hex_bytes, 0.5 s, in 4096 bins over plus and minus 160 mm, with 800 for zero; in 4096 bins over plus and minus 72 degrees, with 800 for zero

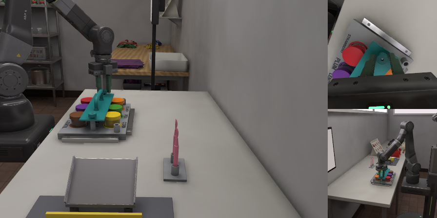R -240 320 1120, 0 100 0, 73 0 68, 33. Base. Camera 1268, 1 33 94, 100 -4 0

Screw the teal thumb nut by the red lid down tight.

8018097FF8087FD185B33800800800
